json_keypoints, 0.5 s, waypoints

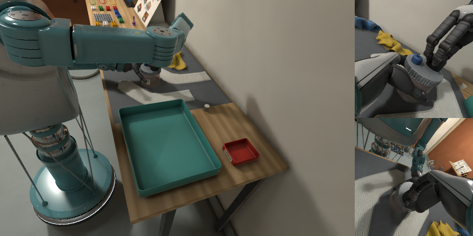R 503 -67 119, 1 0 -100, -63 78 0, 33, tips 15 23 124, 22 70 125, 5 71 125. L 497 -41 43, 39 -84 -38, -91 -43 0, 85, tips 16 5 125, 22 -95 125, 4 -96 125. Base. Camera 50 -762 600, 49 52 -70, 80 -59 11
{"right": {"points": [502.2, -67.0, 238.5, 519.3, -87.6, 118.6, 486.3, -46.6, 118.4], "thumb": [15.0, 23.0, 123.9], "index": [22.4, 70.1, 125.2], "middle": [4.7, 71.0, 124.6]}, "left": {"points": [449.5, 60.0, 87.9, 449.2, -63.0, 42.7, 544.5, -18.3, 43.0], "thumb": [15.9, 4.6, 124.9], "index": [21.6, -95.1, 125.1], "middle": [4.4, -96.4, 125.3]}, "base": [0.0, 0.0, 0.000]}

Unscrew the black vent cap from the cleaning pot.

{"right": {"points": [504.1, -65.8, 239.9, 521.5, -71.9, 119.8, 486.1, -60.1, 119.9], "thumb": [18.4, 56.7, 111.6], "index": [20.3, 47.8, 118.1], "middle": [4.9, 60.5, 121.5]}, "left": {"points": [449.1, 60.5, 86.7, 455.0, -59.5, 41.6, 537.2, -21.3, 42.1], "thumb": [12.9, -30.4, 126.0], "index": [20.5, -68.0, 125.0], "middle": [4.1, -80.3, 124.6]}, "base": [-0.1, -0.1, 0.000]}
